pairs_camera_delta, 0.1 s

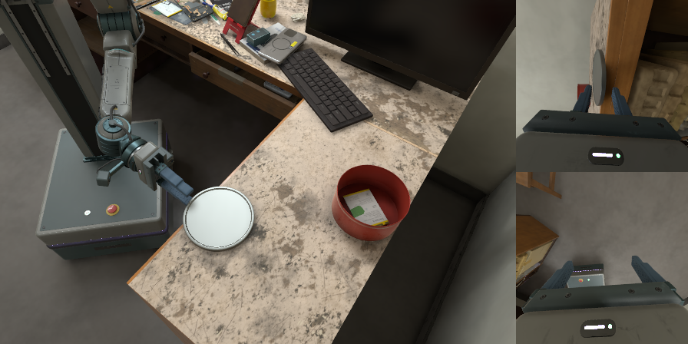R -732 241 441, -1 57 82, -99 12 -9, 110. L -150 48 738, 78 60 -16, -18 46 87, 38. Camera 642, 1 -57 -82

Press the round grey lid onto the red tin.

R: position x=+0 y=+0 z=+0 | L: position x=+10 y=+7 z=-1 rotation rx=+0.0 ry=+0.2 rz=-0.1
